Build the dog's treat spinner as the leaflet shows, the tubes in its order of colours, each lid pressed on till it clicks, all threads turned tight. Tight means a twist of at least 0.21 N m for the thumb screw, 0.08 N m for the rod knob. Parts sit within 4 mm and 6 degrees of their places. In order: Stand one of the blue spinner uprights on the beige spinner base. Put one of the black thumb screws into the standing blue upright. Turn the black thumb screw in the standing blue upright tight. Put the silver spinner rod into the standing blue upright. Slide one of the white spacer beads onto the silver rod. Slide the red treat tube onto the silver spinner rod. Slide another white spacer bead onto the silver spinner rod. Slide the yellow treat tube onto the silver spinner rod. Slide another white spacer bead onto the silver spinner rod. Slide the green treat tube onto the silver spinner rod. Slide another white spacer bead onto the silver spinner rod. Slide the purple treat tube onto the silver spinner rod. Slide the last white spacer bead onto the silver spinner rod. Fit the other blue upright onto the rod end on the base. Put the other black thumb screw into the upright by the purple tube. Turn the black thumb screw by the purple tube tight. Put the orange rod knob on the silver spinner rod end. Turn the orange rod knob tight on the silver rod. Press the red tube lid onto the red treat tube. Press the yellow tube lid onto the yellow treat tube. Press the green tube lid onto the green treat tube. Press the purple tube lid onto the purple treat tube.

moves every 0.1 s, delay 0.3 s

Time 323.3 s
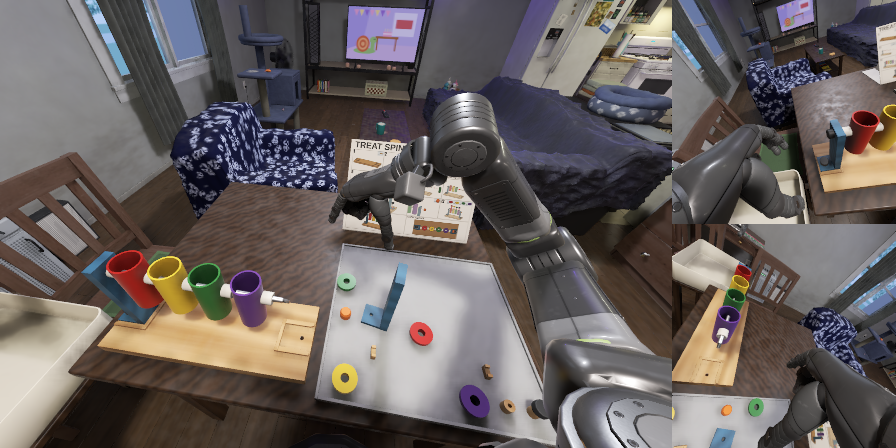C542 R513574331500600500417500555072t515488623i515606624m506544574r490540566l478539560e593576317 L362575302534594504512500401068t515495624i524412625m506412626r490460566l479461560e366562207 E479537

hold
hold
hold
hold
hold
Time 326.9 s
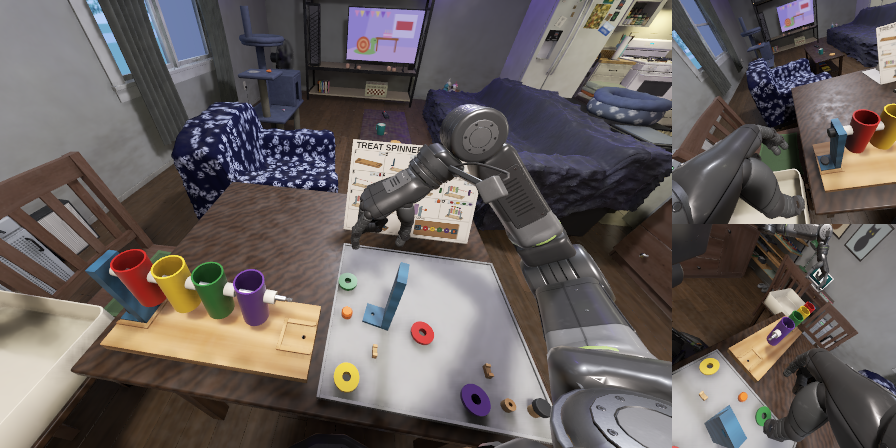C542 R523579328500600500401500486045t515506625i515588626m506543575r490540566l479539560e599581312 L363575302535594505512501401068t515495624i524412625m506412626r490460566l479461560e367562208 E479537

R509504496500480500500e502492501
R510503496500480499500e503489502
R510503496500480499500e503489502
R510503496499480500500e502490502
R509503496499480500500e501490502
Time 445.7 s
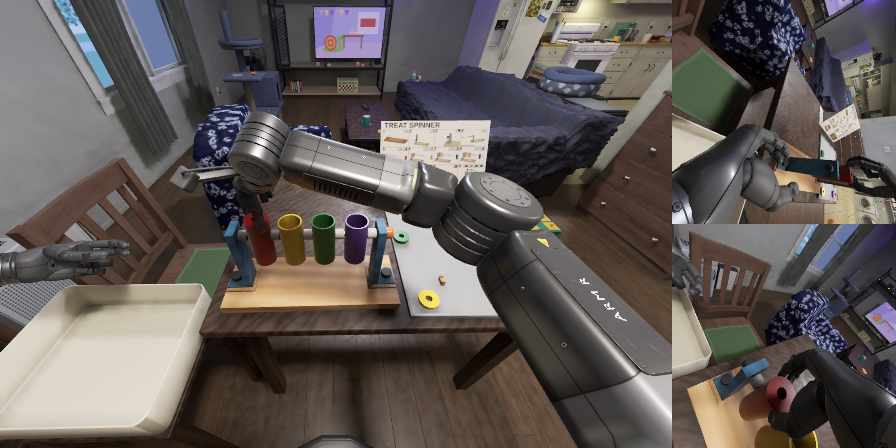C542 R458583350498600501448498585044t514517624i524576625m506576625r490543555l478542551e548550311 L383594337600500501500443418034t515478624i523428626m506428625r490460566l479461559e368578244 E500536

R501498499t505543484i497477494m499480493e499486499
R501496499e500483498
R501495499e500487498
Rt505542485m501481493
Rt504535490i498481496m501485495
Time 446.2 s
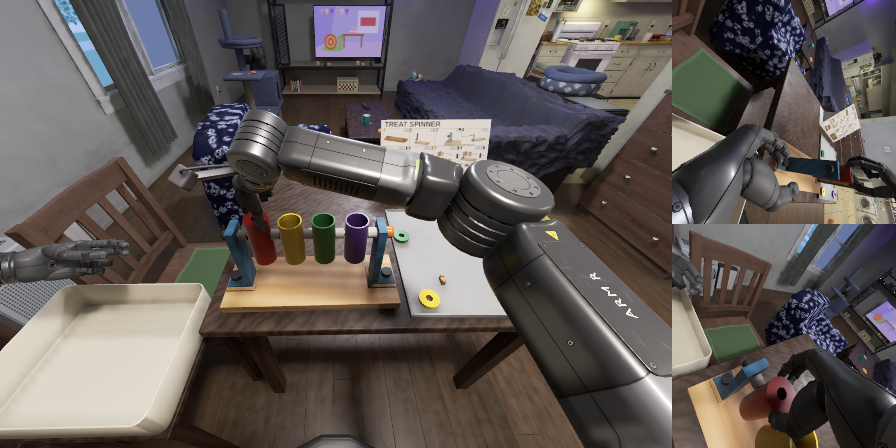C542 R458582349499600500448499585043t514517624i524576625m505575625r490543555l478542551e549546311 L383594336600500501500443418034t515478624i523428626m506428625r490460566l479461559e368578244 E500536

Rt503528493i499485497m501488496
Rt503527494i499486498m500489497
Rt503526494
Rt503525494m500489497
Rt503526494
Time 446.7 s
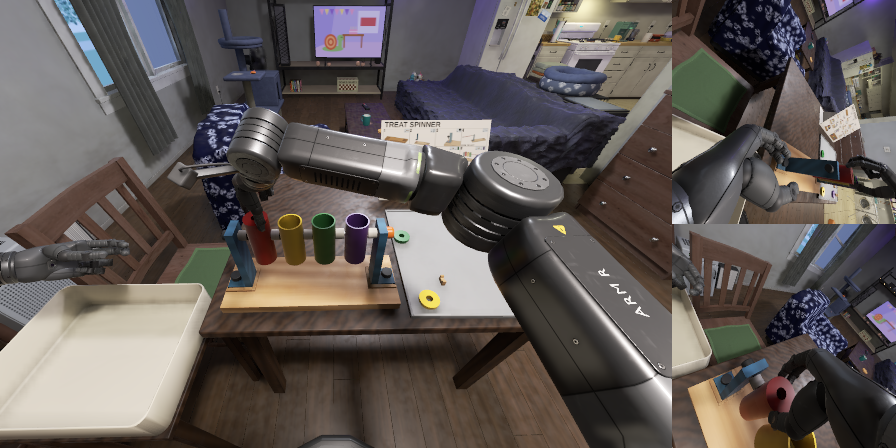C542 R458582349499600500448499585044t514517624i524576625m506575625r490543555l478542551e549543310 L384594336600500501500443418034t515478624i523428626m506428625r490460566l479461559e368578244 E500536

Rt504533491i498482496m500485495
Rt505542486i497478494m499481493
R501500499t505544484i497476494m499480493
Rt504534490i498482496m500485495e498495499
R501500499t501512498i500494499m501495499
R502499499t500499500i500501500m501501500
Rt500499500i500502500m500501500
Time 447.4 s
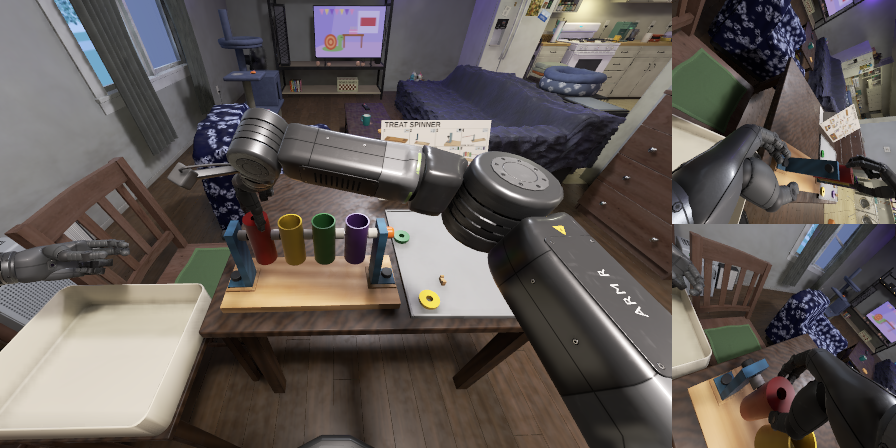C542 R458582349499600500448499585043t513517624i524576625m505575625r490543555l478542551e549543310 L383594336600500501500443418034t515478624i523428626m506428625r490460566l479461559e368578244 E500536

Rt501499500i500502500m500502500
Rt501499500i500502500m500502500
Rt501495500i500505500m500506500r500499501l500499501
Rt501493500i499506500m500507500r500499502
Rt501495500i499504500m500505500r500498506l500499504
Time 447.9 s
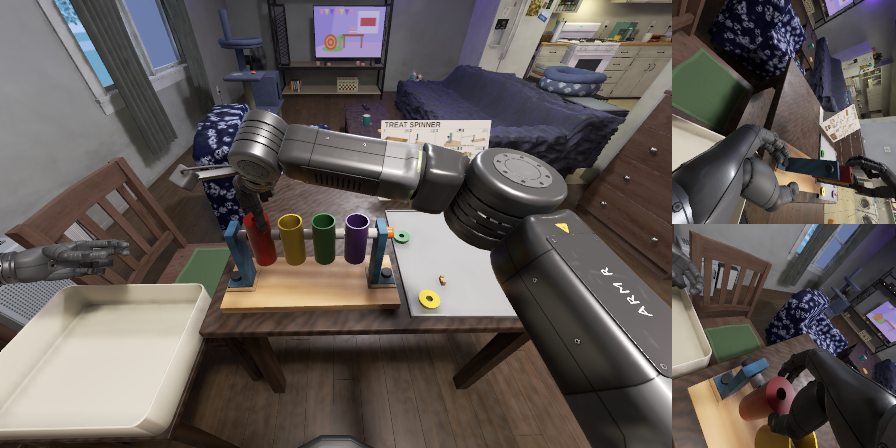C542 R458583349499600500448499585049t513514624i525579625m506578625r490543555l478542551e550542310 L383594336600500501500443418034t515478624i523428626m506428625r490460566l479461559e368578244 E500536

Rt501499500r500499504l501499504
Rr500498507l501499506
Rr500499505
Rr500499504l501499504
Rr500500502l500500502
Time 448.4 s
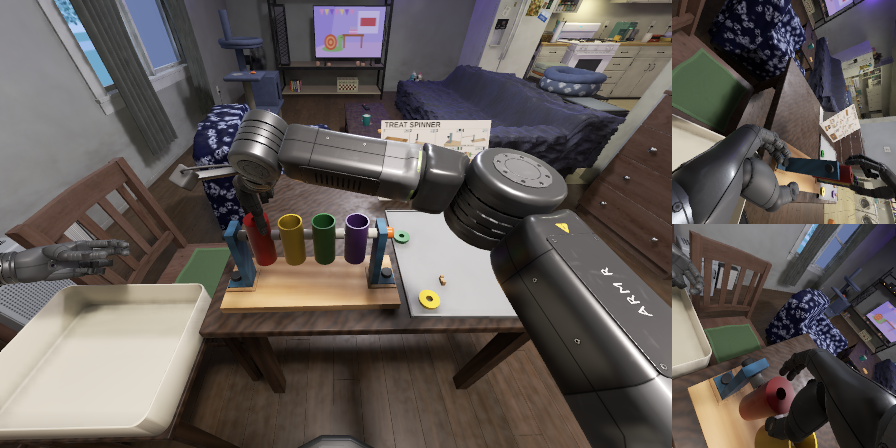C542 R458582349499600500448499585061t515509624i524584625m506585625r490541561l478540555e550542310 L383594336600500501500443418034t515478624i523428626m506428625r490460566l479461559e368578244 E500536

Rl500500501
hold
R501492499t500495500i500505500m500505500
R501479499e496484497
R511471493500499500500e507479497
R529474483500496500500e529482498
R545484475500494500500
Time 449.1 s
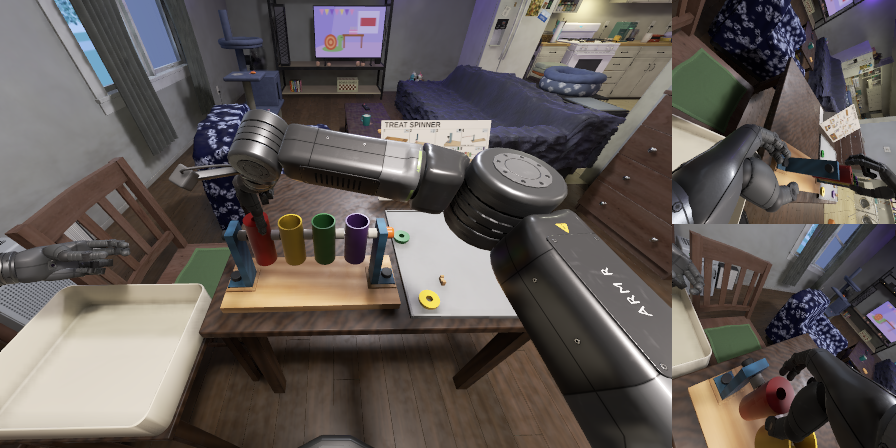C542 R458582349499600500448499585062t515508624i524585625m506586625r490540566l478539559e550542310 L384594336600500501500443418034t515478624i523428626m506428625r490460566l479461559e368578244 E500536

R552494472500493500500
R553501470500493500500
R552504470499493499500
R551504470499493499500e553506487
R552504471499493499500e552506483
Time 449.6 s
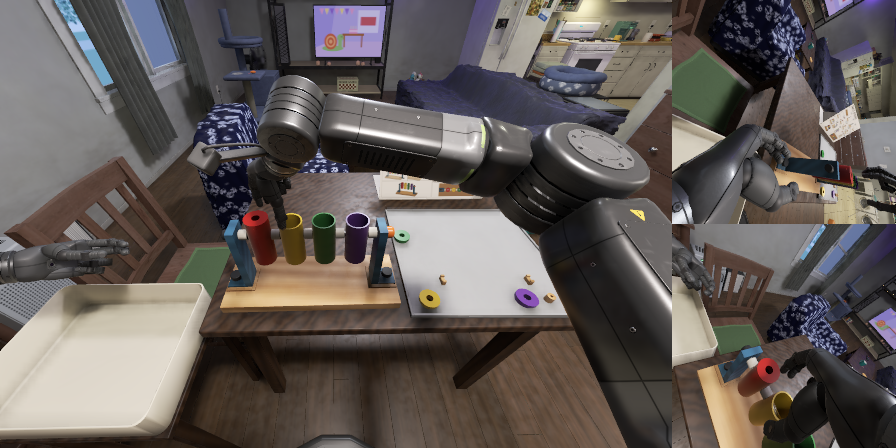C542 R472572341499600501442498582070t515504624i524589625m506589625r490540566l478539559e566535309 L384594336600500501500443418034t515478624i523428626m506428625r490460566l479461559e368578244 E500536

R553507473499493500500e554507478
R554511477499492500500e552513475
R555516483499492499500e553518471
R555522490500492499500e548522468
R552526499500493499500e545523466
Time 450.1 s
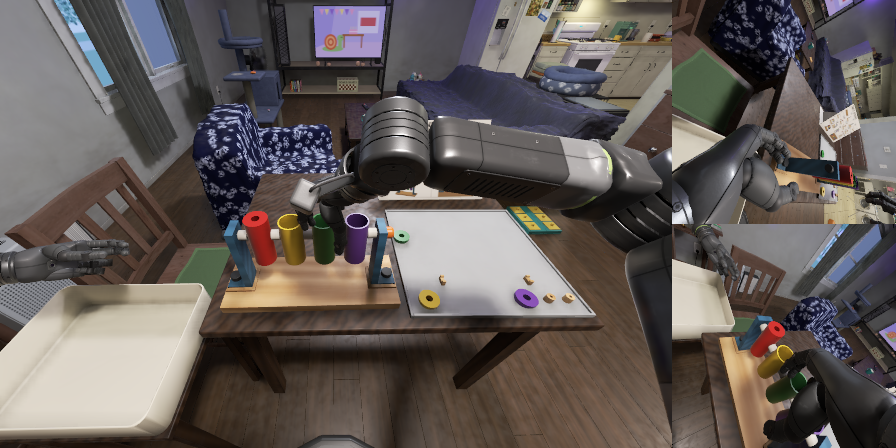C542 R497575327499600501433499574070t515504624i524589625m506589625r490540566l478539559e593539301 L383594336600500501500443418034t515478624i523428626m506428625r490460566l479461559e368578244 E500536

R549531505499493500500e538523466
R548533510499493500500
R547534512500493500500
R546534513500493499500
R545534513500493499500
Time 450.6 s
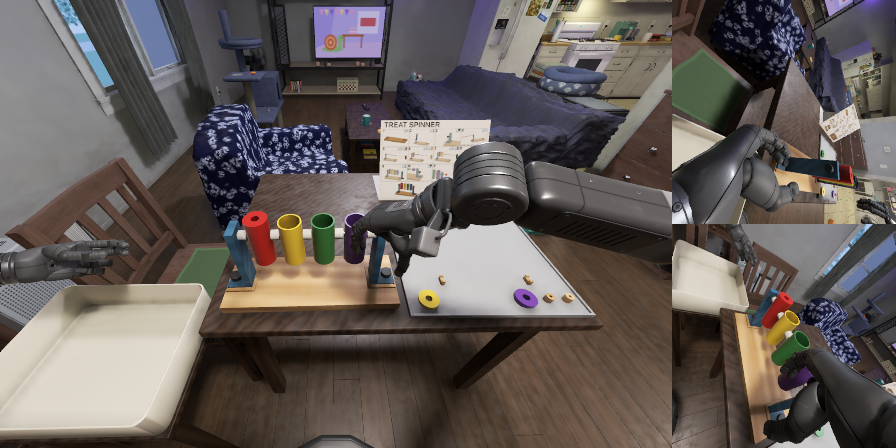C542 R522586324500600500424500565070t515504624i524589625m506589625r490540566l478539559e616549285 L383594336600500501500443418034t515478624i523428626m506428625r490460566l479461559e367578244 E500536

R545534514500493500500
R545535513500493500500
R543538512500493500500
R539542511500494499500
R529542508501496499500e503510492
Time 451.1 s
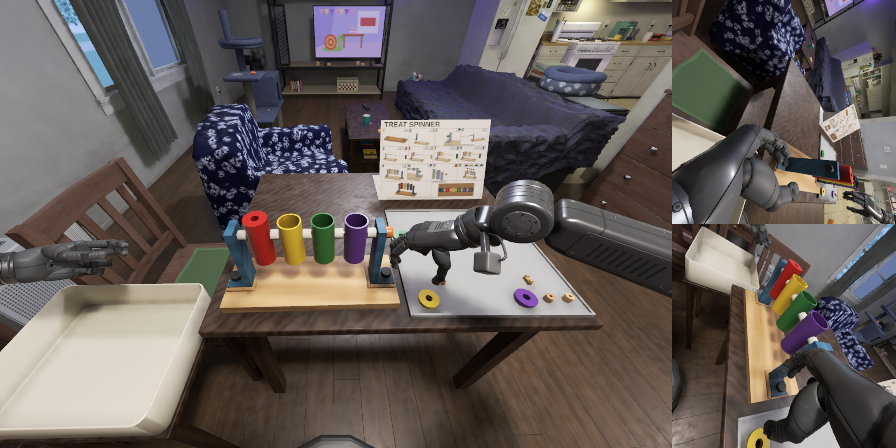C542 R545603330500600500417500555070t515504624i524589625m506589625r490540566l478539559e627558271 L383594336600500501500443418034t515478624i523428626m506428625r490460566l479461559e367578244 E500536

R516539504e500508498
R505528501500499500500
R501514500
hold
R501499499501500500500
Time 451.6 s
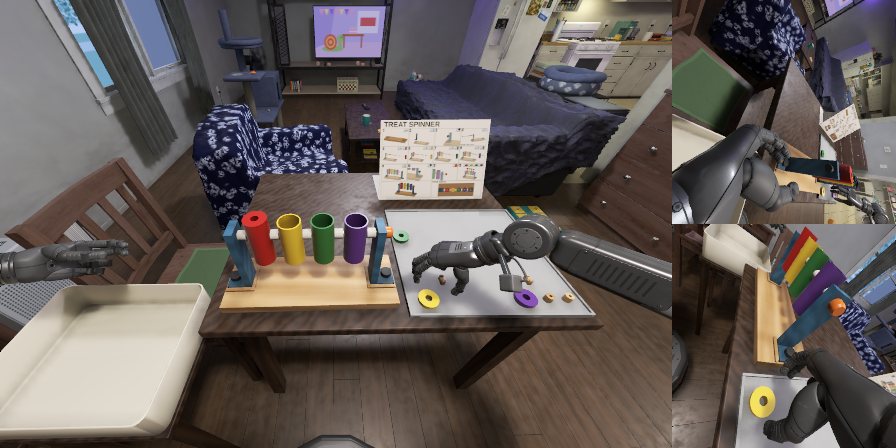C542 R561623335501600500412501548070t515504624i524589625m506589625r490540566l478539559e629564265 L383594336600500501500443418034t515478624i523428626m506428625r490460566l479461559e367578244 E500536

hold
hold
hold
R500499500
hold
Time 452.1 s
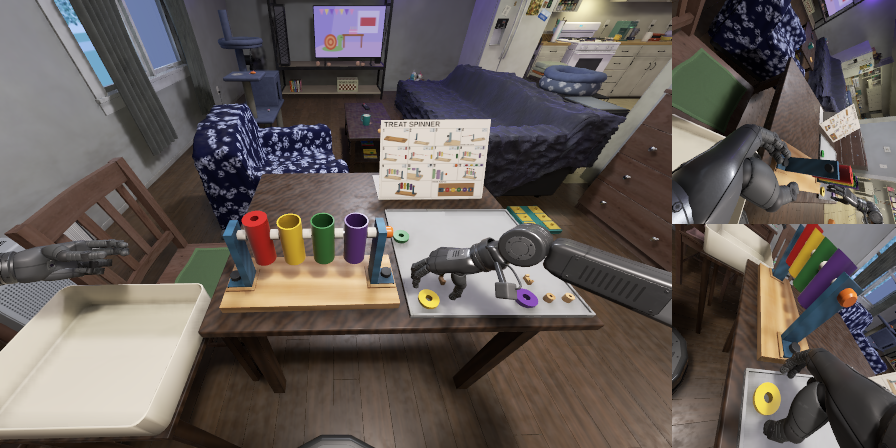C542 R561627335501600500412500548070t515504624i524589625m506589625r490540566l478539559e629565265 L383594336600500501500443418034t515478624i523428626m506428625r490460566l479461559e367578244 E500536

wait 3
Re499511498
Re499519495
Re498522495
Re497521496
Re496522496
Re495522496
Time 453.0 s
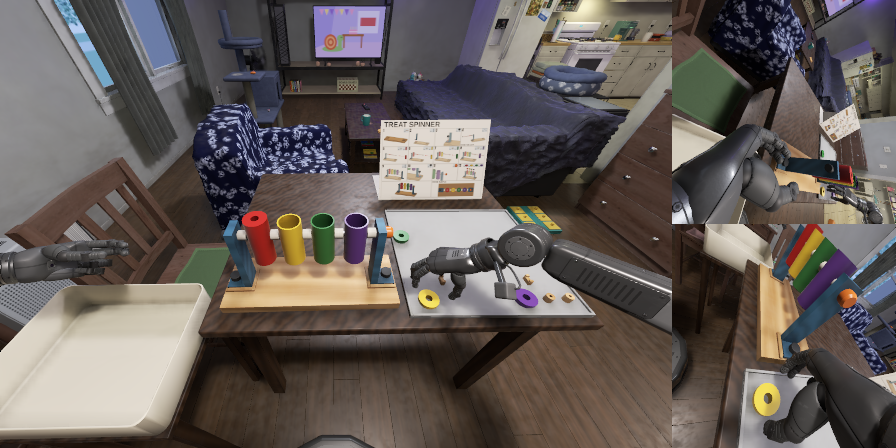C542 R561627335500600500412500548070t515504624i524589625m506589625r490540566l478539559e629568264 L383594336600500501500443418034t515478624i523428626m506428625r490460566l479461559e367578244 E500536

Re494523496
Re493524496
Re491526497
Re490527497
Re488528497
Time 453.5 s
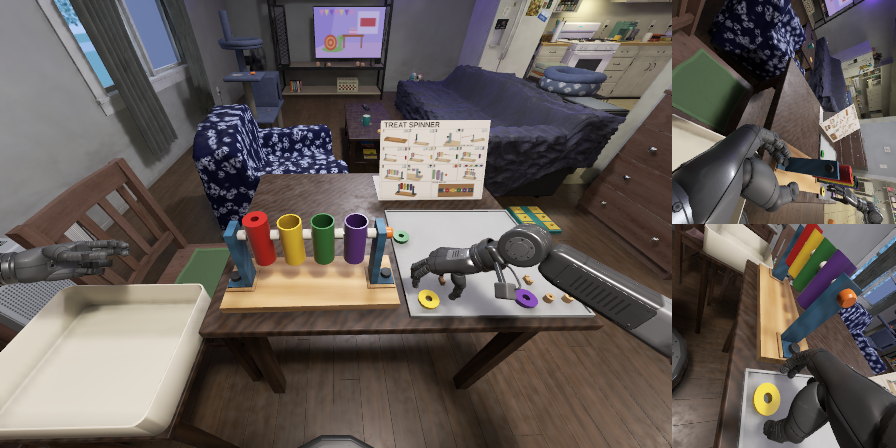C542 R561627335500600500412500548070t515504624i524589625m506589625r490540566l478539559e627579262 L383594337600500501500443418034t515478624i523428626m506428625r490460566l479461559e367578244 E500536

Re485529498
Re482530498
Re479531499
Re481527500
hold
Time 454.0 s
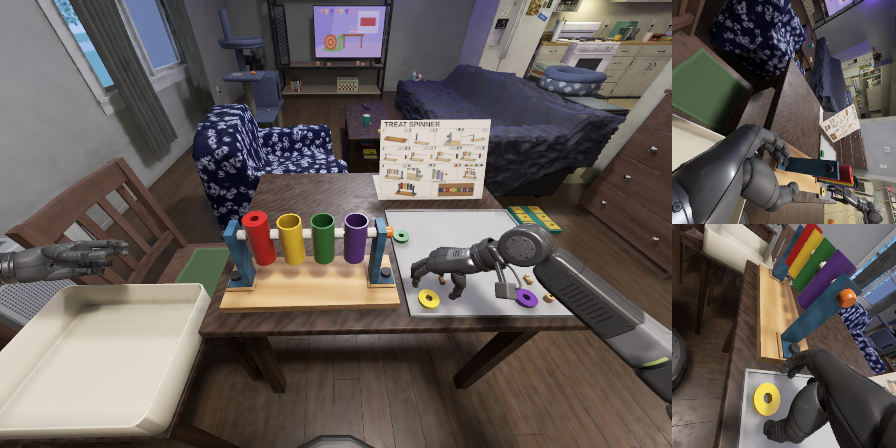C542 R561627335500600500412500548070t515504624i524589625m506589625r490540566l478539559e622593261 L383594336600500501500443418034t515478624i523428626m506428625r490460566l479461559e367578244 E500536

hold
hold
hold
R501514499
R500527499
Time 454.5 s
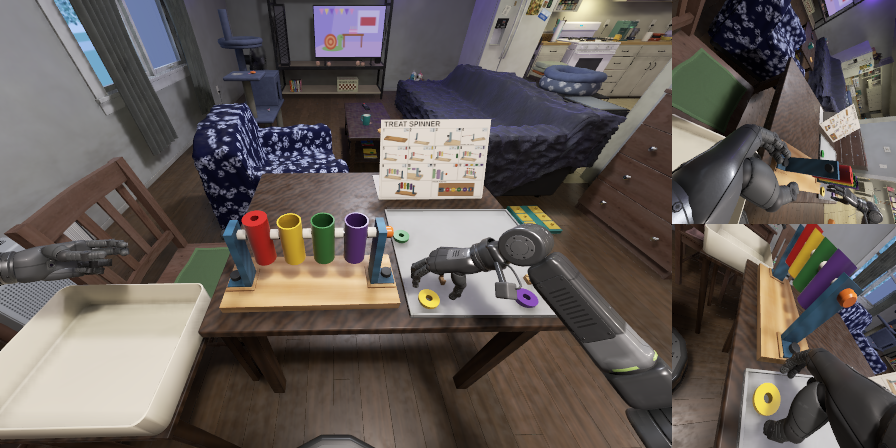C542 R561627335500600500412500548070t515504624i524589625m506589625r490540566l478539559e615602260 L383594336600500501500443418034t515478624i523428626m506428625r490460566l479461559e367578244 E500536

R500530499
R500520500
R501510499
hold
hold
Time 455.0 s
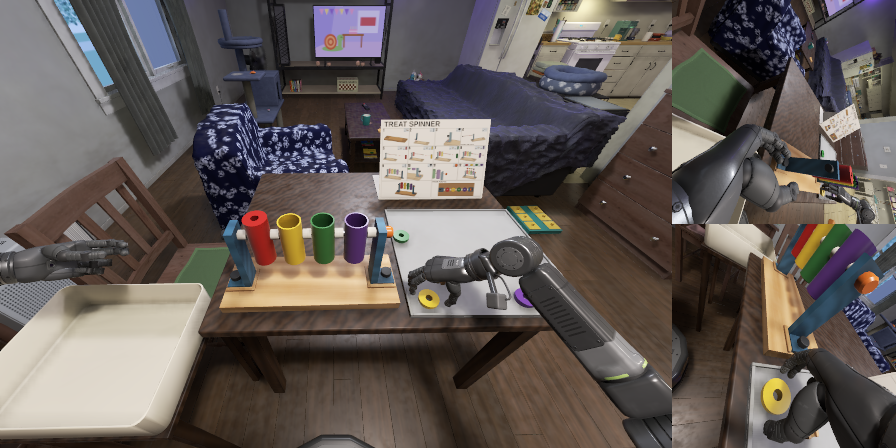C542 R561636335501600500412501548070t515504624i524589625m506589625r490540566l478539559e614605258 L383594336600500501500443418034t515478624i523428626m506428625r490460566l479461559e367578244 E500536

Rt500504500i500497500m500497500
Rt500510500i500492500m500492500
Rt500513500i500488500m500488500
Rt500512500i500488500m500488500
Rt500506500i500493500
Rt501506499i500498499m500498499r500500499
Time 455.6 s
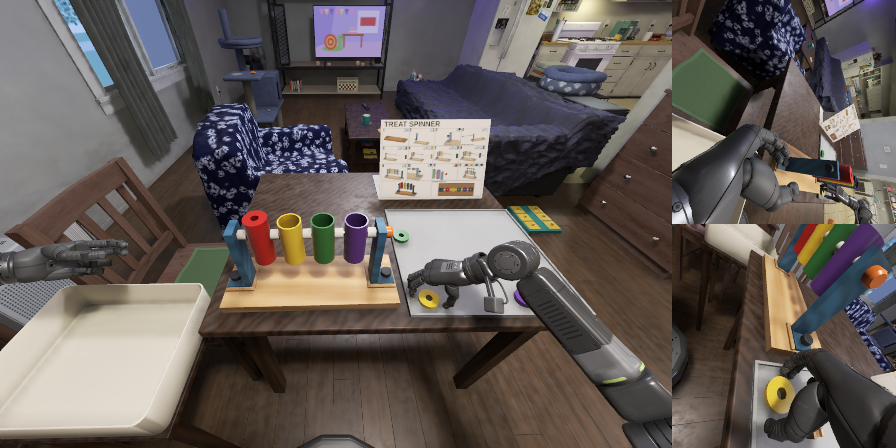C542 R561637335501600500412500548063t515508624i524586625m506586625r490540566l478539559e614605257 L383594336600500501500443418034t515478624i523428626m506428625r490460566l479461559e367578244 E500536

Rt502518497i499494499m500495498r500500497l501500498
Rt502529493i499488498m499490497
Rt502527494m499488497r500500497l501500497
Rt502528493i498483497m500485496r500500497
Rr500500497l501500497
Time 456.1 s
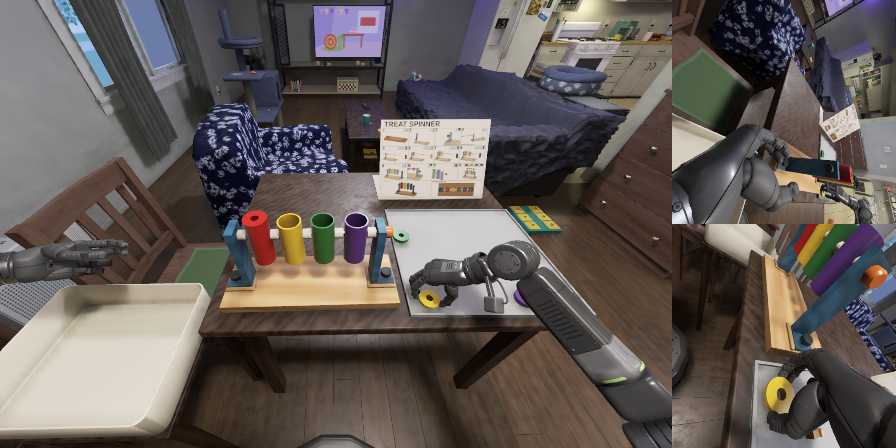C542 R561637335501600500412500548046t515516624i524578625m506578625r490540565l479539559e614605257 L383594336600500501500443418034t515478624i523428626m506428625r490460566l479461559e367578244 E500536

Rr500500497
Rr500500497l500500498
Rl500500498
R500492500
R500479500r500501498l500501498
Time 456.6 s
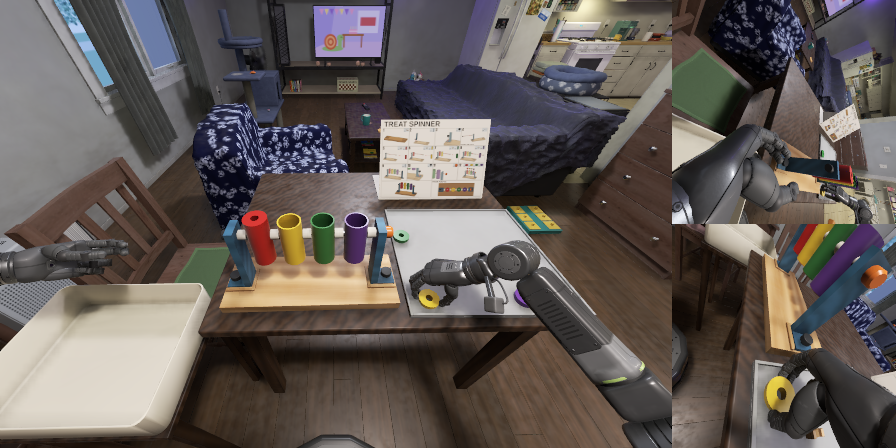C542 R561637335501600500412500548045t515518624i524577625m506577625r490540560l480539555e614605257 L383594336600500501500443418034t515478624i523428626m506428625r490460566l479461559e367578244 E500536

R495465498500501501500
R485456494500503501500
R474453490500505500500r499501499l500501499
R468454487500507500500
R464456486499507500500
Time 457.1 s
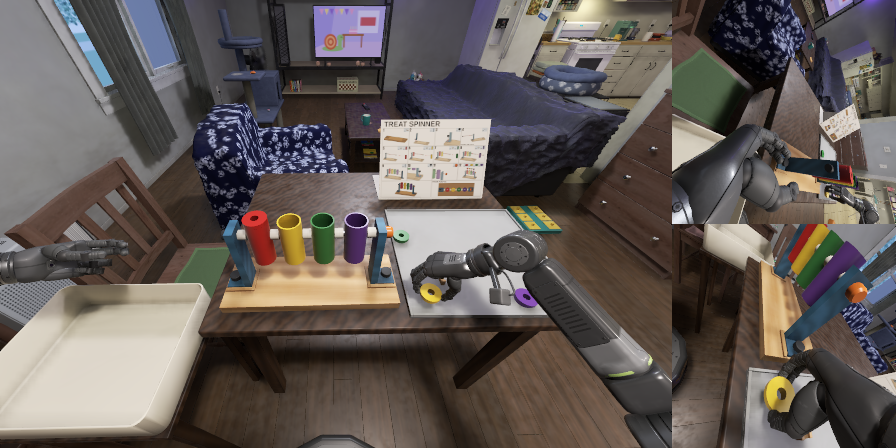C542 R559628334500600500413500549045t515517624i524577625m506577625r491541557l479540552e615603259 L383594336600500501500443418034t515478624i523428626m506428625r490460566l479461559e367578244 E500536

R463457486499507500500r500502500l500501500e482497529
R462458486500507500500
R462458485500508500500
R462458486500508501500
R461458487500507501500e473478542
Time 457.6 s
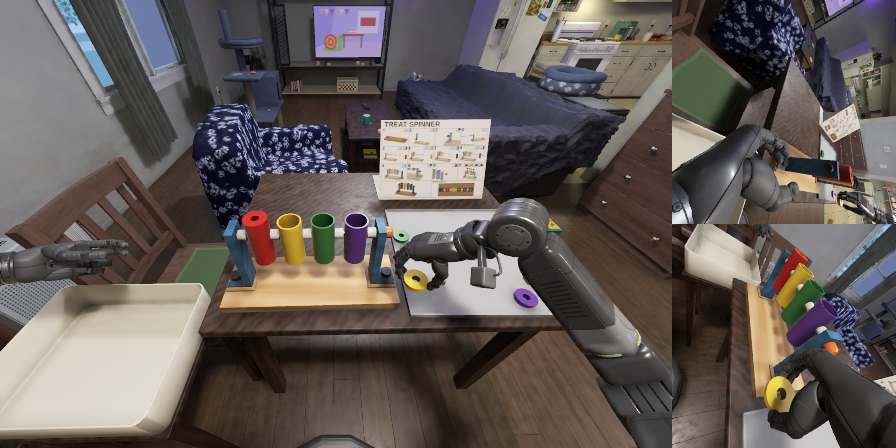C542 R542607328500600500419501558045t515517624i524577625m506577625r490542556l478542551e611601270 L383594336600500501500443418034t515478624i523428626m506428625r490460566l479461559e367578244 E500536

R459460491500507501500e478463543
R457463498499508500500e476455542
R455468507499508500500e472453539
R453473515500508500500e462462535
R454479522500508501500e457472529
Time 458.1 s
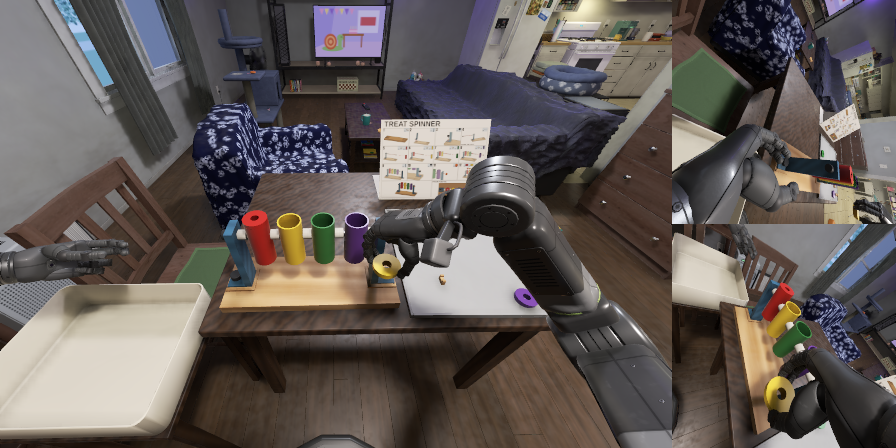C542 R523586323500600500427500568045t515517624i524577625m506577625r490543556l478542551e599591289 L383594336600500501500443418034t515478624i523428626m506428625r490460566l479461559e368578244 E500536

R453483527500508501500
R454486530501508501500
R454488531501508500500e457474515
R454489531501507501500e464463512
R454490532501507501500e464461509
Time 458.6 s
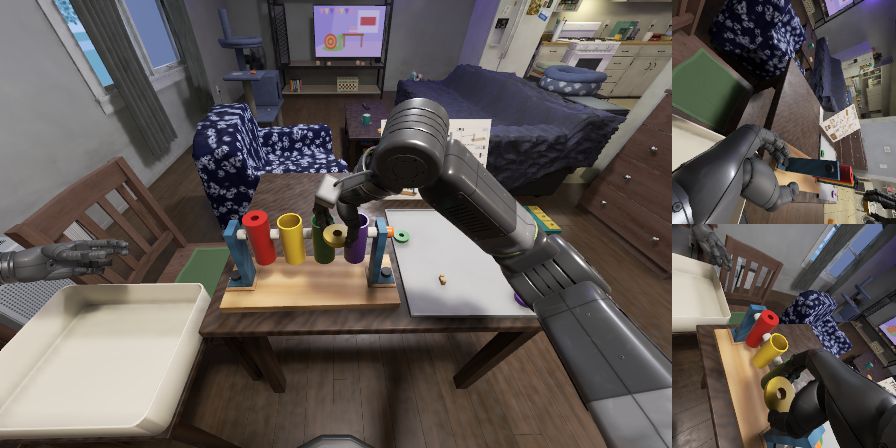C542 R499575333501600499437501578045t515517624i524577625m506577625r490543556l478542551e581573305 L383594336600500501500443418034t515478624i523428626m506428625r490460566l479461559e368578244 E500536

R462498528501507501500e467476505
R475511519
R489516509500502501500
R497511503
hold
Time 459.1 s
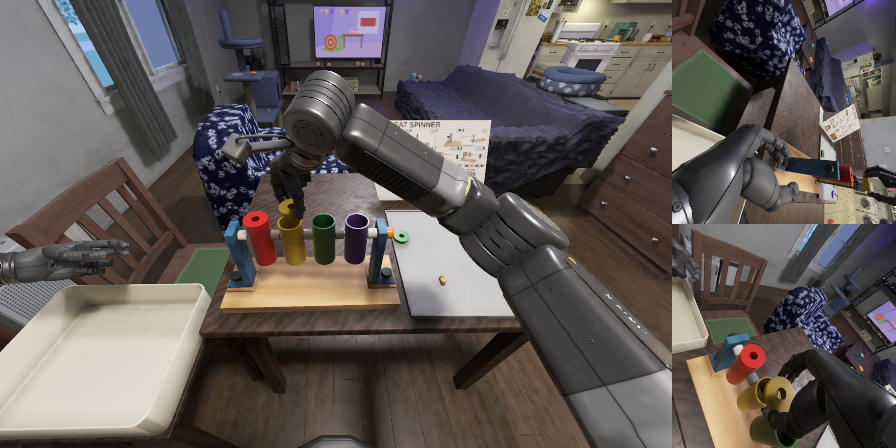C542 R478573348501600499447501585045t515517624i524577625m506577625r490543556l478542551e562559311 L383595336600500501500443418034t515478624i523428626m506428625r490460566l479461559e368578244 E500536

hold
hold
hold
hold
hold
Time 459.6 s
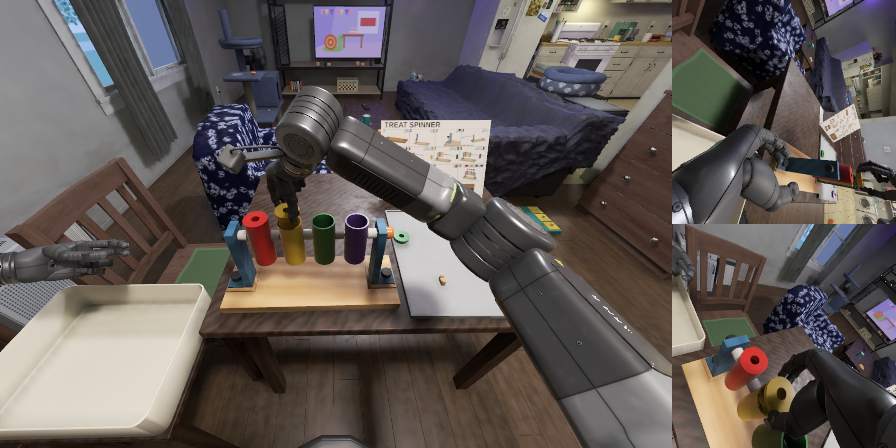C542 R476577349500600499448501585045t515517624i524577625m506577625r490543556l478542551e559561311 L383594336600500501500443418034t515478624i523428626m506428625r490460566l479461559e368578244 E500536

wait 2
R503504498t504540486i498479495m499481494
R504509497501500501500t504542485i498477495m499480494
R503512497t505544484i498475494m499478493r500500499
R502511498i497475494
R501509499
R501508499t504542485i497478495m501480494
